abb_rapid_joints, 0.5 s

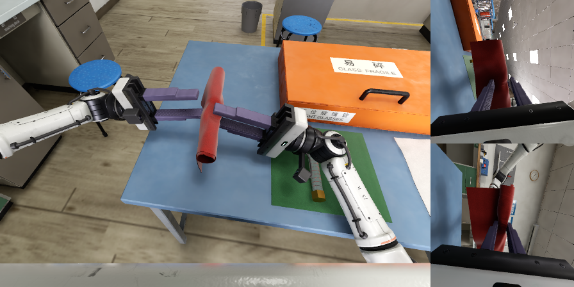R joints 8 18 -14 101 -61 63 -172, 430 -5 149, 14 96 25, -3 -25 97, 25. L joints 60 42 -83 75 0 70 -24, 467 42 144, -15 -97 17, 2 17 99, 46. Torso joints 299. Base. Head 0 55. Camera 142 0 457, 57 0 -82, 0 -100 0
T_ROB_R: MoveAbsJ [7.7,17.6,-13.8,100.8,-60.7,62.8,-172.0], vmax, fine, tool0;
T_ROB_R: g_MoveTo 25.1;
T_ROB_L: MoveAbsJ [59.6,42.4,-82.8,74.7,0.0,69.9,-24.4], vmax, fine, tool0;
T_ROB_L: g_MoveTo 45.6;
Set_torso [299.2];
Set_base [0.0,0.0,0.0];
Set_head [0.0,55.0];

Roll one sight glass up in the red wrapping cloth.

T_ROB_R: MoveAbsJ [7.6,17.6,-13.8,100.8,-60.6,62.8,-172.1], vmax, fine, tool0;
T_ROB_R: g_MoveTo 17.0;
T_ROB_L: MoveAbsJ [59.5,40.1,-82.4,78.1,-0.6,64.2,-24.1], vmax, fine, tool0;
Set_base [0.0,-0.1,0.0];
